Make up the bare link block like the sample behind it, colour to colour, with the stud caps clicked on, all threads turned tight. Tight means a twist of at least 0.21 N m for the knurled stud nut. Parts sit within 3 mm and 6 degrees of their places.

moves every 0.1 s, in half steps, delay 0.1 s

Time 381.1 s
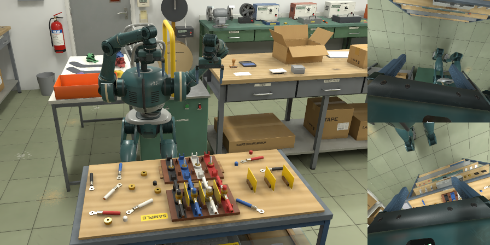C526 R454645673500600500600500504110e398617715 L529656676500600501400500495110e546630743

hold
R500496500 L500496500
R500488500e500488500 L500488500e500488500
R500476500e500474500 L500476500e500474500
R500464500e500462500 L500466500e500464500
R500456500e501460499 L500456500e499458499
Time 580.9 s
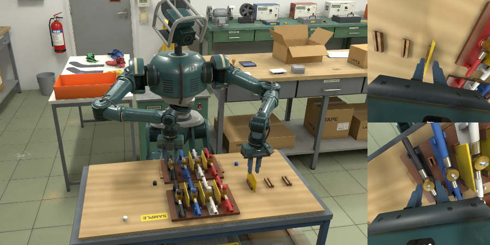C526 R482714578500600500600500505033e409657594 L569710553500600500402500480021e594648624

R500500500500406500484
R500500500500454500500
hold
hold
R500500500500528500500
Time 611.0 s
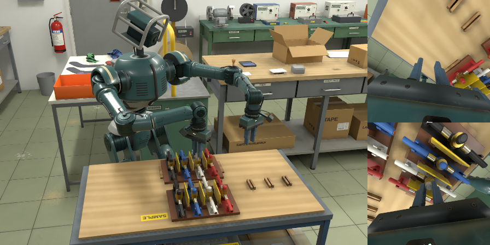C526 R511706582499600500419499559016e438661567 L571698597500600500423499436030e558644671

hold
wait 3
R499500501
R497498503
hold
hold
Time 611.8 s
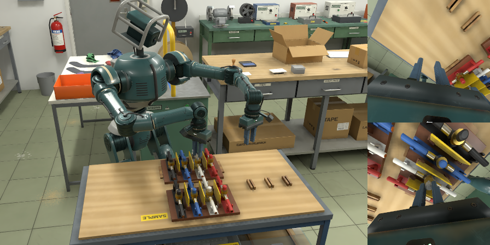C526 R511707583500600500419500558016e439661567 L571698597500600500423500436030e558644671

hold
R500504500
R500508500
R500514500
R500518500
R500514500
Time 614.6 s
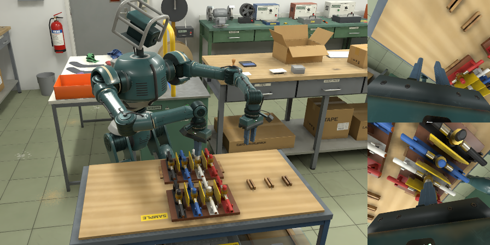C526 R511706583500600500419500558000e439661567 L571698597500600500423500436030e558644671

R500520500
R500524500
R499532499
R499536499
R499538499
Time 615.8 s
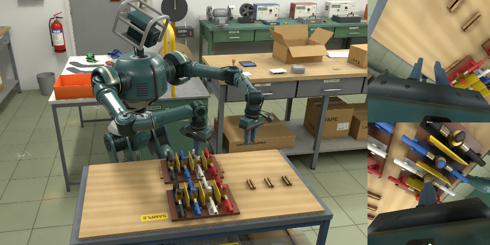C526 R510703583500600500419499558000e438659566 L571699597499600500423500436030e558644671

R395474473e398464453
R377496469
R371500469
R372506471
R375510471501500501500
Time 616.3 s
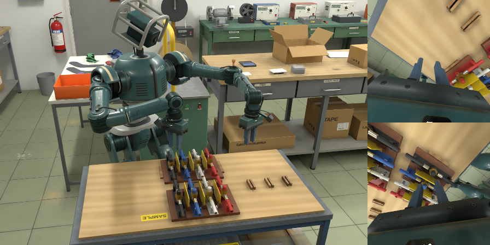C526 R480694575501600499419501558030e404652556 L571698597500600500423499436030e558644671

R379514472
R391516475
R421512481
R450508488
R477504495
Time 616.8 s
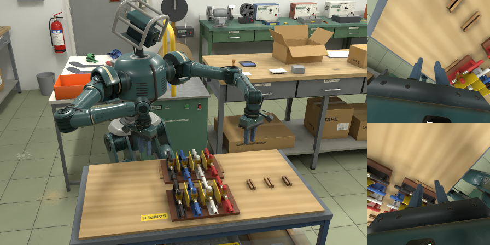C526 R452697569501600500419501558030e378652559 L571698597500600500423500436030e558644671

hold
hold
hold
hold
hold
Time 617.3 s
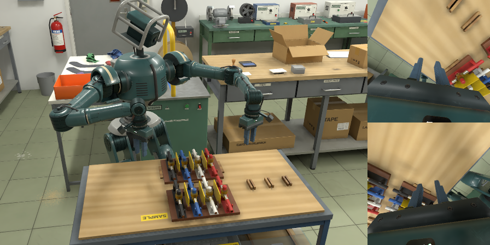C526 R451697568500600500419500558030e377652560 L571698597500600500423500436030e558644671

hold
hold
hold
hold
hold
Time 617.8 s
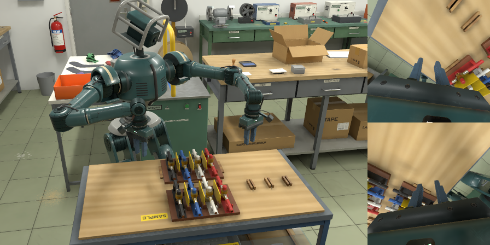C526 R451697568500600500419500558030e377652560 L571698597500600500423500436030e558644671

done
